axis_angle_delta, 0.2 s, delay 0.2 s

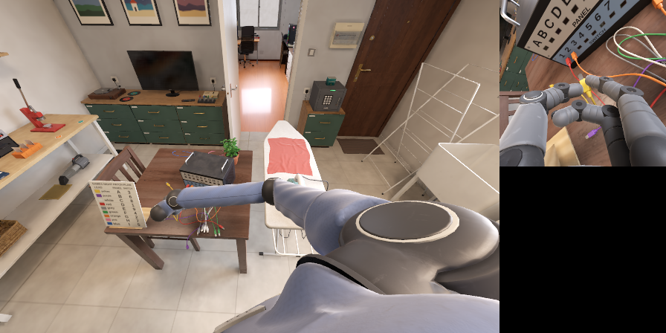R 859 -39 882, 65 -37 -66, -75 -19 -63, 0, tips 0 -11 167, 15 13 175, -15 -25 119. Base. Camera 127 -48 1731, 61 -39 -69, -54 -84 0

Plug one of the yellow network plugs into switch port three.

position: 2.4 -2.9 -4.7; rotation: 0.79 -0.55 -0.27 24.0; thumb: 0.0 1.0 -0.6; index: 0.0 -1.3 -0.5; middle: 0.0 0.0 0.0
base: 0.0 0.0 0.0
